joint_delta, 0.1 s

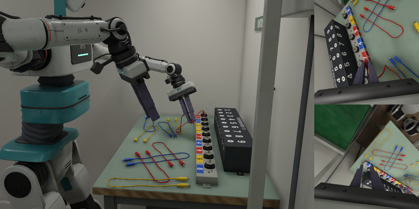R joints 115 71 -104 128 90 -70 29, 438 -236 1031, 37 20 -91, -48 87 0, 26. L joints 63 62 -73 95 86 -54 101, 553 267 877, 36 -38 -85, -86 21 -46, 11. Torso joints 378. Base. Camera 551 -1053 1251, -12 97 -22, 99 12 1

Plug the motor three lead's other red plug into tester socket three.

R499500500500499501500500 L531505497508439500376489 B500500500
